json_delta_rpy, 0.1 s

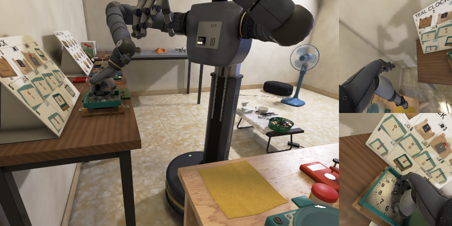R 593 -148 893, 0 0 -100, 90 -45 0, 3, tips 14 33 107, 21 59 109, 7 45 69, -10 41 63, -22 41 56. L 590 155 1153, 0 0 -100, -100 0 0, 96, tips 15 12 123, 21 -106 124, 4 -106 125, -13 -107 122, -28 -104 102. Base. Camera 946 544 1166, -67 -63 -40, -69 72 2

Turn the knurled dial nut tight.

{"right": {"grip": 0.00, "thumb": {"thumb_x": -0.5, "thumb_y": -4.1, "thumb_z": 1.4}, "index": {"index_x": -0.1, "index_y": 3.7, "index_z": 1.4}}}
